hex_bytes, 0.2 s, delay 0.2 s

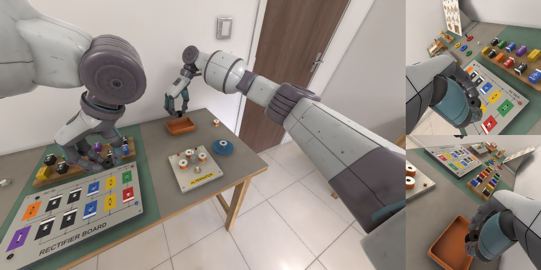R -119 338 607, 1 100 1, -81 1 -59, 22, tips 22 37 153, 30 79 154, 5 80 154. L -253 276 235, 0 100 1, 99 0 17, 20, tips 22 -35 153, 30 -77 154, 6 -75 154. Base. Head -20 39. Camera 432, 0 63 78, 100 0 0

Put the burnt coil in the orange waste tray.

82882A961800800800EF2800800800800800800800800800800800800800800800F43800800800800800800800800800800800800800800
